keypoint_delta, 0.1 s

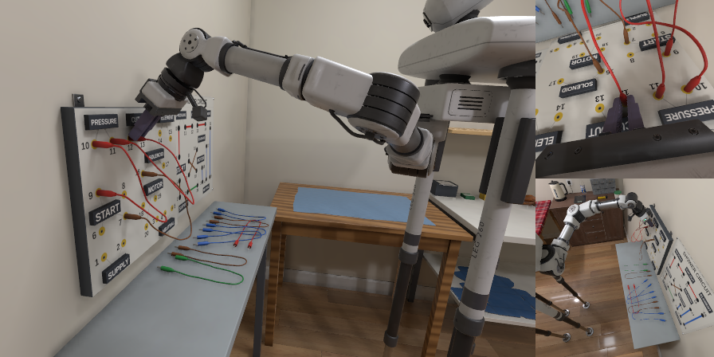R -278 75 648, -63 77 8, -14 -1 -99, 11. Base. Camera 1247, 1 24 97, 100 -6 0

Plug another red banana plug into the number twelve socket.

R501501500500502490503502511 B500500500
